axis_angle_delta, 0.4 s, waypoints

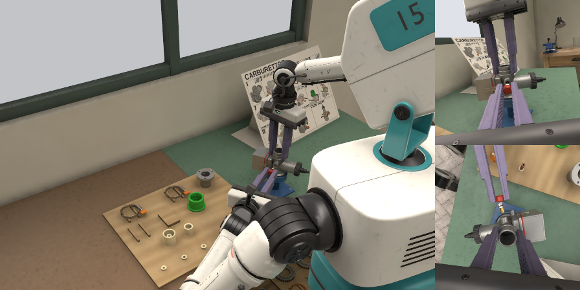R 544 -24 142, 0 0 -100, 91 41 0, 34. L 491 29 115, 69 -72 -2, -72 -69 0, 15. Base. Camera -437 557 914, 78 -30 -55, -36 -93 1

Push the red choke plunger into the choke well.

right position: 0.0 0.0 0.1; rotation: 0.22 0.81 0.54 0.3; gripper: 0.0
left position: 0.6 -0.5 0.1; rotation: 0.67 0.70 -0.24 0.2; gripper: 0.0
base: 0.0 0.0 0.0
